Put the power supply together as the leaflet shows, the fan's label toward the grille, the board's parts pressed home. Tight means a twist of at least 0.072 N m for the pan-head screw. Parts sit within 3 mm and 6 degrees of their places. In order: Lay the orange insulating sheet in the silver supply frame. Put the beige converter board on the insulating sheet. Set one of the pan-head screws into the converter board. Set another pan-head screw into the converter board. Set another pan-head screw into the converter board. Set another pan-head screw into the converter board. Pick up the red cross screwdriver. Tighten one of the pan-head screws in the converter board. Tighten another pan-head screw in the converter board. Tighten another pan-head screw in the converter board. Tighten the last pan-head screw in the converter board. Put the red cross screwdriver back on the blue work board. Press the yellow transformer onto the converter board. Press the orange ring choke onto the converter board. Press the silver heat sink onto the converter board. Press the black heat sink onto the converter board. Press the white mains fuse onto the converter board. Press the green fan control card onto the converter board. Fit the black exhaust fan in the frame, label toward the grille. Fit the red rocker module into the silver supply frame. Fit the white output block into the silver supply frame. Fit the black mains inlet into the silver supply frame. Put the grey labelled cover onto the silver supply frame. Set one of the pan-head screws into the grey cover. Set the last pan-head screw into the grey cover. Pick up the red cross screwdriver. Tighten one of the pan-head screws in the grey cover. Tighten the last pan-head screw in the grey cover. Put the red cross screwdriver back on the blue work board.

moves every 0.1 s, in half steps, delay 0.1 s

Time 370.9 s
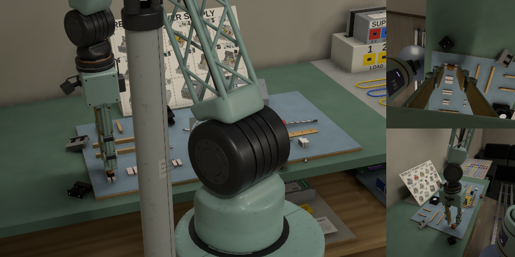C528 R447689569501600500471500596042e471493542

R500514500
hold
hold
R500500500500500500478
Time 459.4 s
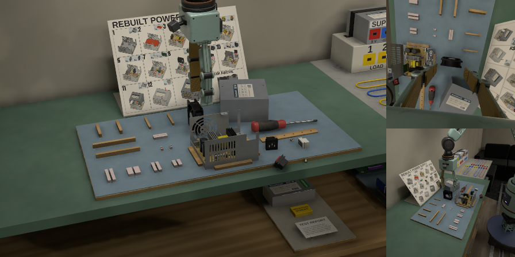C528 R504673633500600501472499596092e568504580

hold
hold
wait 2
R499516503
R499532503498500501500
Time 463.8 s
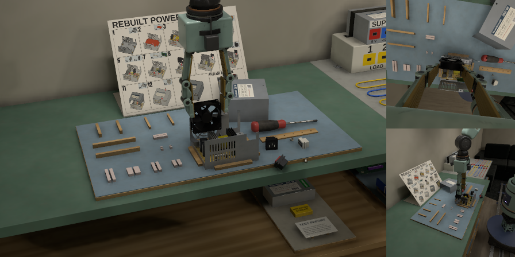C528 R509672603500600499596500528078e572496564

R502510499
hold
hold
hold
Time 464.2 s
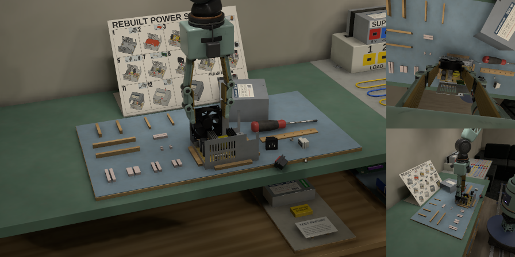C528 R509674603500600500596500528078e571497564

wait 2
R498506501
R498510501
R499512503
R500508500
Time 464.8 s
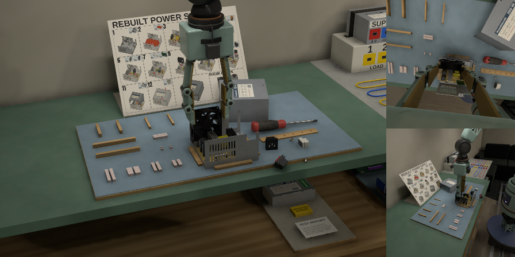C528 R509676603500600499596500528078e570498565

hold
R500500500
hold
hold
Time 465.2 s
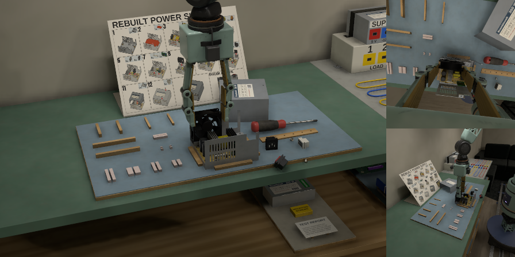C528 R509677603500600500596500528078e569498565

R500506500
R500512500
R500520500
R500522500
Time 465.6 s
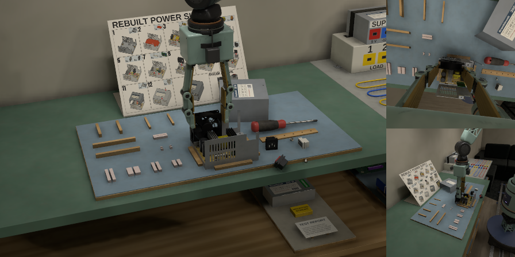C528 R509679603500600499596500528078e568499566

R500518500
R500508500
hold
hold
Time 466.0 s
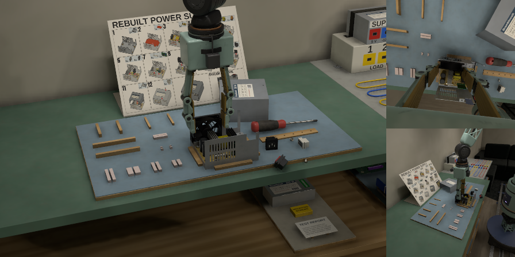C528 R509682603500600500596500528078e566500567

R500500500
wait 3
R500500500500500500510
R500500500500500500507
hold
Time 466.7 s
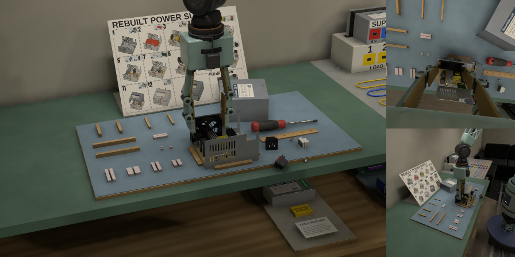C528 R509682603500600500596500528078e566500567

hold
hold
hold
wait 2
R498490501
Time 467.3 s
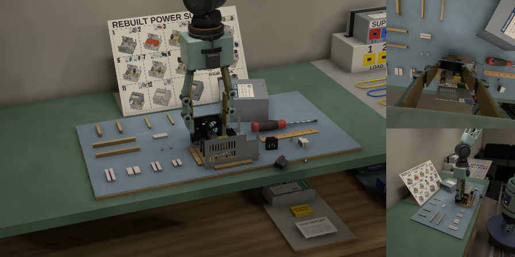C528 R509682603500600500596500528086e566500567

R498480501
R500466500
R500456500
R500448500
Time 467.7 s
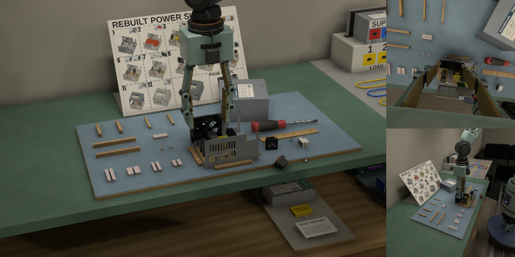C528 R509676603500600500596500528086e571497565

R500448500
R500468500
R500490500
hold
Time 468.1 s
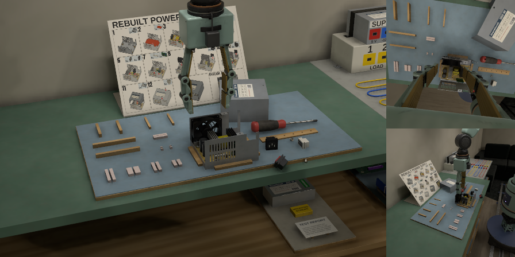C528 R509667603500600500596500528086e575494562

hold
hold
hold
B500498501
B497494504
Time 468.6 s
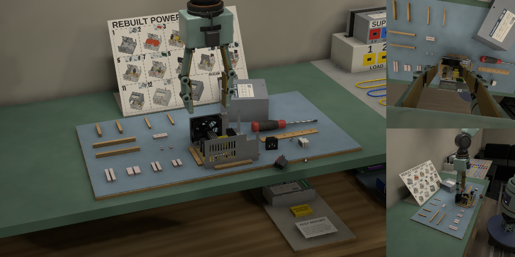C528 R509667603500600500596500528086e575494562

B493489508
B491482512
B488475516
B483470520
